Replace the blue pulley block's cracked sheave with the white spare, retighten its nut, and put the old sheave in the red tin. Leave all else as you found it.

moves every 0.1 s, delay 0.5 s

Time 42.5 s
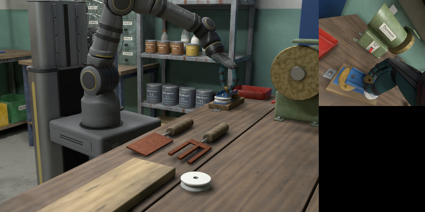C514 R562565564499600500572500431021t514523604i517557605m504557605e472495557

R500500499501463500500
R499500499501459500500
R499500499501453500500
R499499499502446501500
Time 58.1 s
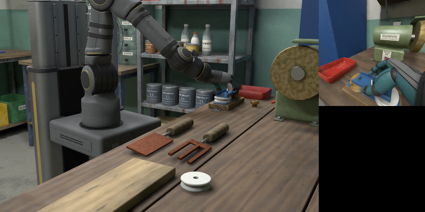C514 R562569565537571560590490457034t513516605i518561605m503564606e461493561

R500484499t501522493m500488497
R500476497
R500473492
R500479478499500500500
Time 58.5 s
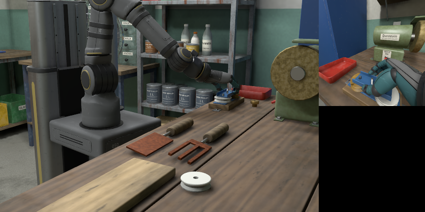C514 R562569565537571560590490457031t513519604i518561605m504564605e461493561

R500488465
R500501452
R500510446500500499500
R500516442
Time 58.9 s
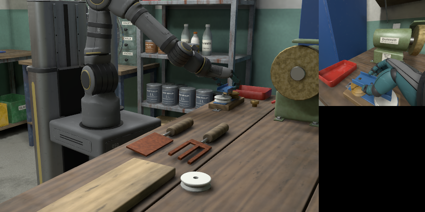C514 R562564565537571560590490457031t513519604i517561605m503564606e458493564

R500518442
R500519444499500499500
R500521448
R499524460499501499500
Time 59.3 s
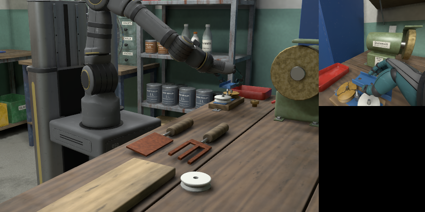C514 R563560553537571560590490457031t513518604i517561605m503564606e458493563

R499527473
R499526486
R500522493
R500513497
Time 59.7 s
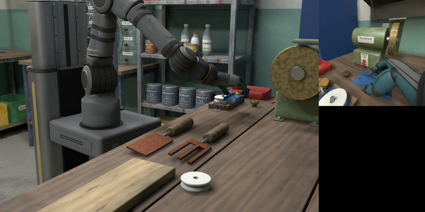C514 R563568531538571560590488457031t513519604i517561605m503564606e467495546

R500506499
hold
hold
R500500500500499500500t500517495i500489497m501491497
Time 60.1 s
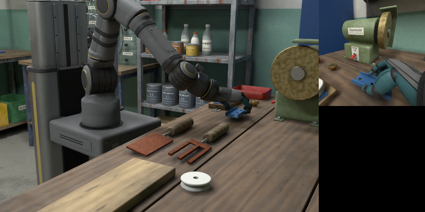C514 R563576524539571559589488457031t513519604i517561605m503564606e470498539

Rt500506499i500496499m500497499
Rt500499500i500501500m500501500
R500499500t500499500i500502500
R500491500t500499500i500503500m500502500
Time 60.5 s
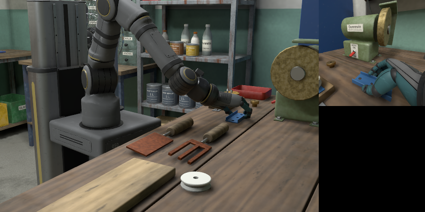C514 R563578524539571559589487456031t513519604i517561605m503564606e471499537

R500481502t500498500i500503500m500502500
R501472509501499500500t500494500i500506500m500505500
R502469519502498500500t500489500i500511500m500510500
R503473533504496499500t500485500i500515500m500514500
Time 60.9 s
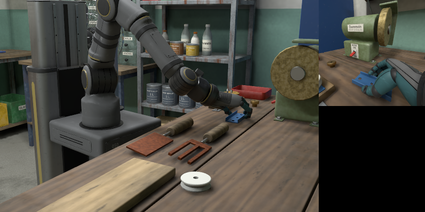C514 R563578524538571559589487457034t513517604i518561605m503565606e471499536

R504480545505494499500m500510499
R505487553505493499500m500504499
R505490557506492499500
R505492559506492499500
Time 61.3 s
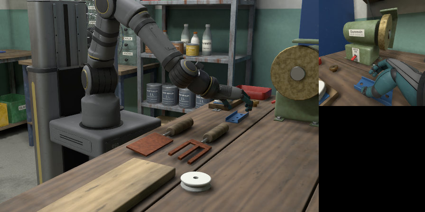C514 R563572525538571560590488458043t512513604i518566605m503569606e469498540

R505493559506492498500
R505497557506492498500
R504503551505493499500
R503513539504494499500
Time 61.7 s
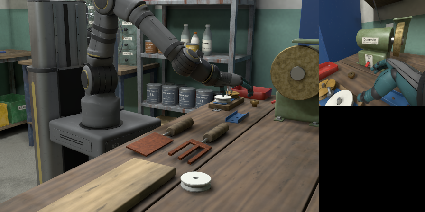C514 R565565541534567566592489463067t512500604i518579605m503580605e467495548

R502521526503496500500
R501526513502498500500
R501524506
R500516501
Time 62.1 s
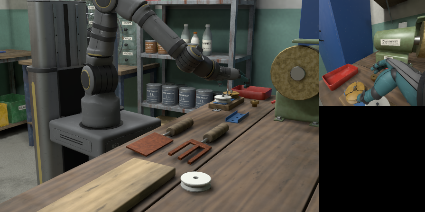C514 R566563562529562573595489471068t512499604i518580605m503580605e466494552

hold
hold
hold
R500500499t500504500i500496500m500497500
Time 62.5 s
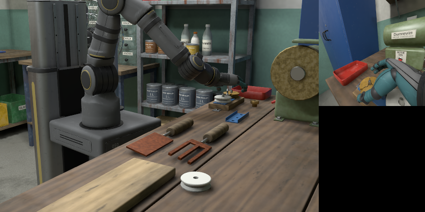C514 R566570571526559577596490475068t512499604i518580605m503580605e470495550

Rt500509500i500491500m500491500
Rt500513500i500487500m500488500
Rt500512500i500487500m500488500
Rt501500500i500499500m500501500
Rt501506500i499496500m501500500
Rt501513499i499492499m501497499
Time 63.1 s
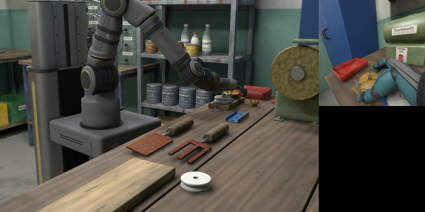C514 R566573572526559576596490475064t513501604i518577605m503578605e473496547

Rt501517498i499489499m500494499
Ri499489499
R500499499t500518498i499487499m500491499
R500493499t500518497m501489498
R501485499m501488498
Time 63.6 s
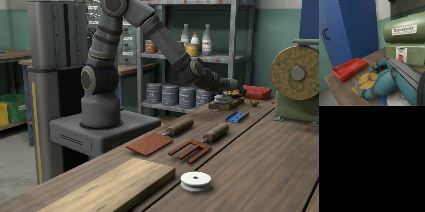C514 R567573571526559576596490475051t513508604i518571605m503572605e473496547

R501477500
R502474502
R507473508501501499500
R514475517501502499500
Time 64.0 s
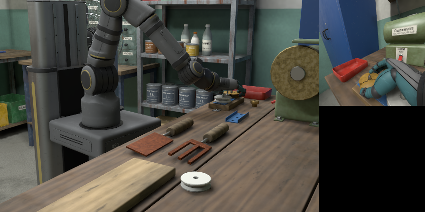C514 R566573572526559577596490475046t513511604i518566605m503572605e472496547

R523483528500503500500
R530492538500504500500
R535499543500504500500
R536503545500504499500
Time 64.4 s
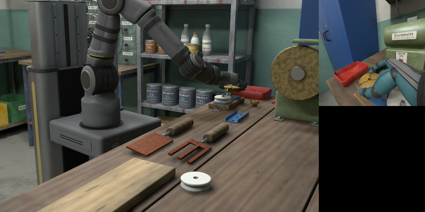C514 R567567572526559576596490475045t513511604i518565605m503571605e469495551

R535506543500504499500
R531511540500504500500
R522518529
R513522516500502500500
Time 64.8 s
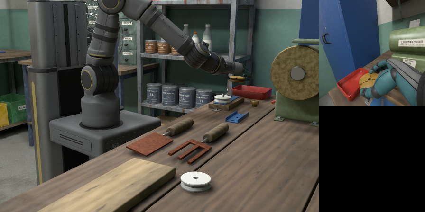C514 R574560580528559576596490472045t513511604i518565605m503571605e470495553

R505517506
hold
R500502499500501500500
hold
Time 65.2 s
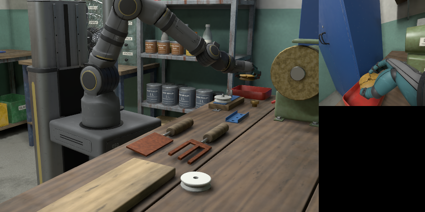C514 R586562596532558575594489468045t513511604i518565605m503571605e481499551

hold
R500505499
R501512498t499518497
R501519498
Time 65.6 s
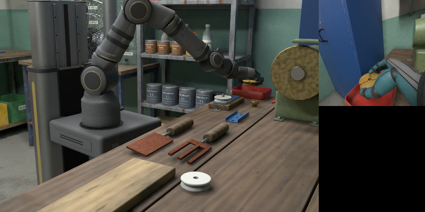C514 R589568601533559574594490467045t513511604i518565605m503571605e487501554

R500521499
R500518499
R499513499
R500507499
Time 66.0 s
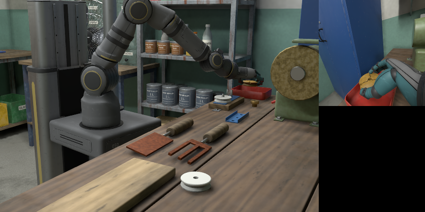C514 R589569600533559574594490466045t513511604i518565605m503571605e487501554

hold
hold
hold
Rt500509499i500496499m501494499
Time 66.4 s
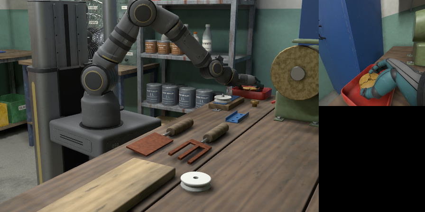C514 R589575600533559574594490466045t512511604i518565605m503571605e491504555

R500500499500499501500t500501500i499500500m500499500
Rt500499500i500501500m500501500
R499500499500500500500t500499500i500502500m500502500
Rt500498500i500503500m500502500
R500498500t500498500i500504500m500503500
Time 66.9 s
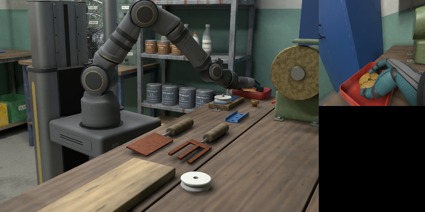C514 R590577600533558574593490466045t512511604i518565605m503571605e492504555

R500490500t500492500i499513500m500508500
R500479499t500491500i499516500m500508500
R499470497500501500500i499510500e484491495
R497465492i500502500m501500500
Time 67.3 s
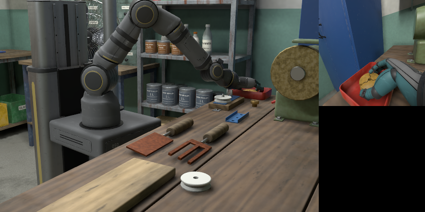C514 R589577600533559574594490467049t512509604i518566605m503573605e492504555

R493467481500503500500i500498500m501498500
R488471469500506500500t501500500
R482481456500508501500
R478490447500510501500m500499500
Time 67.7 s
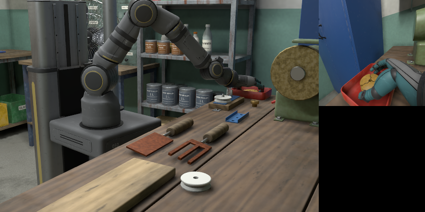C514 R589575600533559574594490466065t512502605i518579605m503581605e490503555

R477497441500511501500
R476500439500512501500
R476501438500512501500
R475501438500511500500
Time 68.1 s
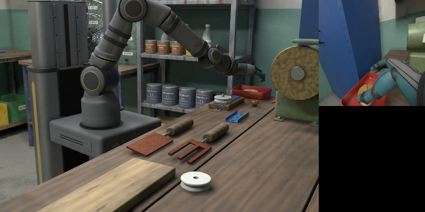C514 R588563595536559573592490463069t512499604i518580605m504581605e482499553

R476501438500511500500
R476501438499512501500
R476501438499512501500
R476501439500512501500
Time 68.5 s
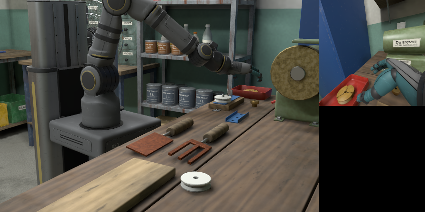C514 R581561575544559567587490451068t513499604i518580605m504580605e471495554

R476501438500512501500
R476501438500512501500
R476500438499512501500
R476500439500511500500
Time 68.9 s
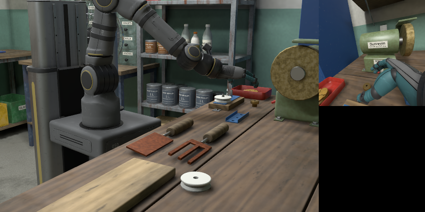C514 R573561553553559560579491440068t513499604i518580605m504580605e464493556

R476500439500511500500
R476501439500512500500
R476501438499512501500
R476501439499512501500
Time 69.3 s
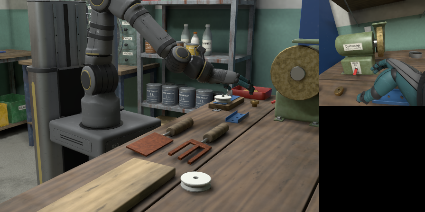C514 R565562532561560552570491429068t513499604i518580605m504580605e462493556

R476501439500512501500
R476500439500512501500
R476501438500512500500
R476501438499512500500
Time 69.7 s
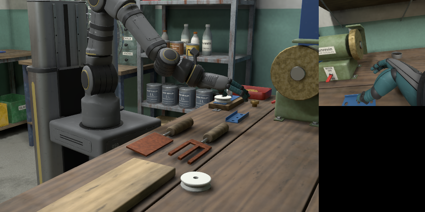C514 R557562510567560543560491420068t513499604i518580605m504580605e462493553

R477501439499512500500
R477500439499512501500e500509475
R477500439500512501500
R476500439500513500500
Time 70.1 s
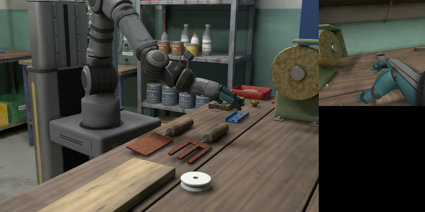C514 R550562488572561533548491413068t513499604i518580605m504580605e463495547

R477501439500513500500
R476501439499512500500
R477501439499512501500
R477500439499512501500
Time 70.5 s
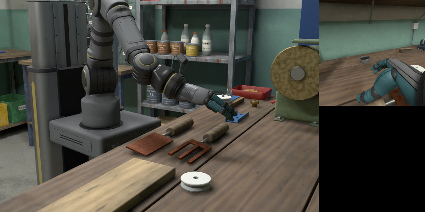C514 R542563466575562523535491407068t513499604i518580605m504580605e464497538

R477500439499513500500
R477501440499512500500
R479508446500511500500
R483515454500510500500
